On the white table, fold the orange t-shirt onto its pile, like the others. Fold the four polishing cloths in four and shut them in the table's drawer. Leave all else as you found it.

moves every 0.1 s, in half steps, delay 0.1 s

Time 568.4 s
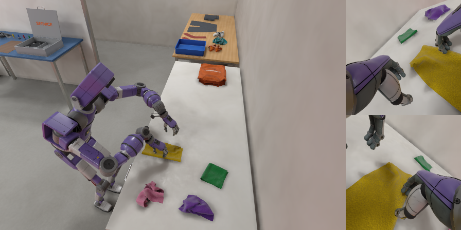C542 R479786467499600500598501481046t515517625i521577625m504577625r487578621e413741409 L494775508501600501413500549050t515486624i521421625m504421625r487420621e433731585

R508516497500506500500e505490502 L475502507500490500500
R502510499 L486502503
hold
hold
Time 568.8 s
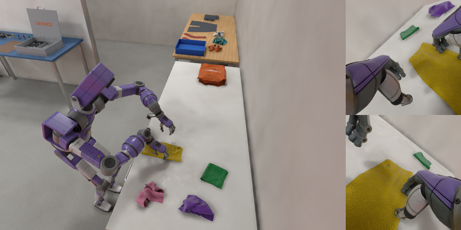C542 R481789466499600500597501477046t515517625i521577625m504577625r487578621e414740409 L489775509501600501410500543050t515486624i521421625m504421625r487420621e432730587

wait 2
R500502500
R500506500
R500508500
R500508500
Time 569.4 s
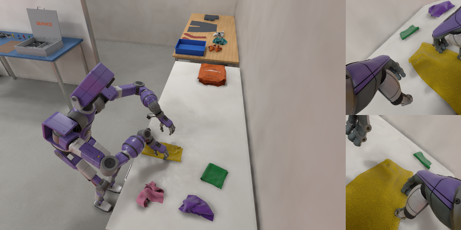C542 R481789466499600500597501477046t515517625i521577625m504577625r487578621e413740409 L490775509500600501410500544050t515486624i521421625m504421625r487420621e432730587

R500506500
R500508500
R500508500500500500500
hold
Rm499501501
hold
Rt501500500m500502501
Ri500501501
Rt501503500i500498501m500498501r500497500
R500510500500500500500t501505500i500495500m500495500r500495500
